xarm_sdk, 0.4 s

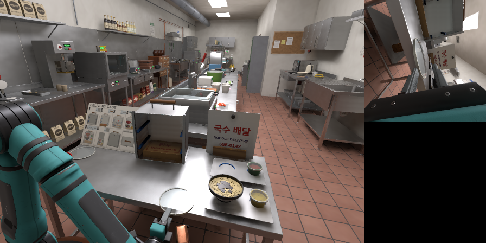R 127 -548 27, 98 -21 -5, 5 -1 100, 36. Base. Camera -412 -630 634, 93 5 -36, 6 -100 1
arm.set_servo_cartesian([126.9, -548.2, 26.6, 93.1, 0.1, 77.6])
arm.set_gripper_position(282)
base.move(0.0, 0.0, 0.0)

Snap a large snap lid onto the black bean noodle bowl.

arm.set_servo_cartesian([150.7, -553.1, 5.7, 90.2, -0.4, 77.6])
